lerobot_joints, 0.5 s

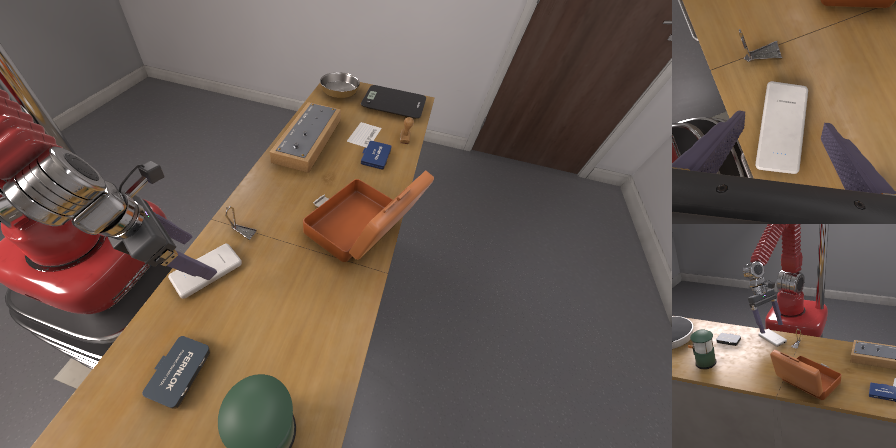R joints 14 -5 131 30 51 -91, 420 11 968, 21 35 -91, 86 -52 0, 100. Camera 780 -266 1521, -17 63 -76, 95 32 5
{"j1.pos": 13.8, "j2.pos": -5.4, "j3.pos": 131.1, "j4.pos": 30.3, "j5.pos": 50.8, "j6.pos": -91.4, "grip.pos": 78}

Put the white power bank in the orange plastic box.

{"j1.pos": 13.6, "j2.pos": -1.1, "j3.pos": 133.8, "j4.pos": 33.8, "j5.pos": 44.7, "j6.pos": -96.7, "grip.pos": 73}
